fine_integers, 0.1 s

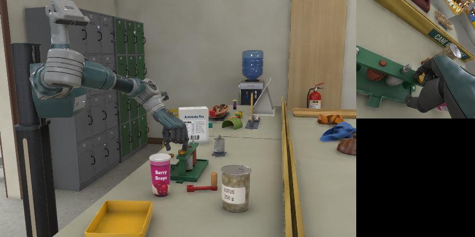R 529 -227 102, 1 -1 -100, 91 -41 1, 25, tips 15 20 124, 16 77 126, 6 43 74, -10 40 66, -21 39 59. Camera 630 -1360 414, -8 98 -18, 100 8 -2
52884,-22729,10223,26246,16984,21,2537,1526,1959,12417,1631,7665,12589,591,4327,7447,-972,4030,6579,-2136,3870,5919

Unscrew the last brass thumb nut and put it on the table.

51713,-24240,10194,26324,16895,-54,2321,1525,1968,12418,1525,7210,12497,579,4340,7382,-974,4032,6595,-2113,3882,5836
